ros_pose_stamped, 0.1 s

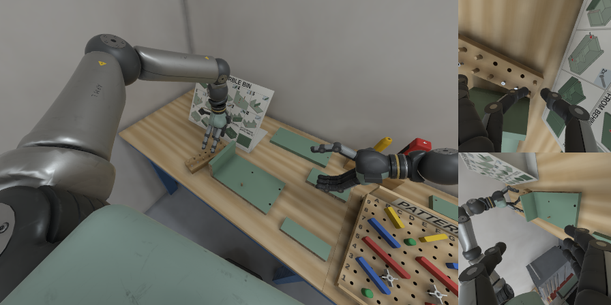R 496 -87 229, -2 86 -50, -23 -49 -84, 97, tips 0 -58 145, 23 57 147, 0 57 147, -23 57 147. L 610 310 79, -1 -1 -100, 100 -6 -1, 19, tips 0 19 145, 23 -102 129, 0 -18 147, -23 -102 129. Base. Camera 125 33 638, 57 27 -77, 43 -90 0
right_pose: {position: {x: 0.4963, y: -0.0868, z: 0.2285}, orientation: {x: -0.862, y: 0.092, z: 0.067, w: 0.494}}
right_gripper: {position: 0.0972}
right_thumb: {thumb_x: 0.0000, thumb_y: -0.0583, thumb_z: 0.1449}
right_index: {index_x: 0.0230, index_y: 0.0569, index_z: 0.1466}
right_middle: {middle_x: 0.0000, middle_y: 0.0565, middle_z: 0.1468}
right_ring: {ring_x: -0.0230, ring_y: 0.0566, ring_z: 0.1467}
left_pose: {position: {x: 0.6105, y: 0.3103, z: 0.0795}, orientation: {x: -0.728, y: -0.686, z: 0.007, w: 0.000}}
left_gripper: {position: 0.0190}
left_thumb: {thumb_x: 0.0000, thumb_y: 0.0189, thumb_z: 0.1448}
left_index: {index_x: 0.0230, index_y: -0.1022, index_z: 0.1291}
left_middle: {middle_x: 0.0000, middle_y: -0.0177, middle_z: 0.1469}
left_ring: {ring_x: -0.0230, ring_y: -0.1024, ring_z: 0.1290}
base: {forward: 0.0000, left: 0.0000, turn_left: 0.000}

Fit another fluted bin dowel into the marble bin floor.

right_pose: {position: {x: 0.4961, y: -0.0868, z: 0.2286}, orientation: {x: -0.862, y: 0.092, z: 0.067, w: 0.494}}
right_gripper: {position: 0.0978}
right_thumb: {thumb_x: 0.0000, thumb_y: -0.0594, thumb_z: 0.1448}
right_index: {index_x: 0.0230, index_y: 0.0573, index_z: 0.1466}
right_middle: {middle_x: 0.0000, middle_y: 0.0569, middle_z: 0.1467}
right_ring: {ring_x: -0.0230, ring_y: 0.0569, ring_z: 0.1466}
left_pose: {position: {x: 0.6095, y: 0.3102, z: 0.0776}, orientation: {x: -0.728, y: -0.686, z: 0.007, w: 0.000}}
left_gripper: {position: 0.0195}
left_thumb: {thumb_x: 0.0000, thumb_y: 0.0190, thumb_z: 0.1448}
left_index: {index_x: 0.0230, index_y: -0.1023, index_z: 0.1290}
left_middle: {middle_x: 0.0000, middle_y: -0.0178, middle_z: 0.1469}
base: {forward: 0.0002, left: 0.0000, turn_left: -0.001}
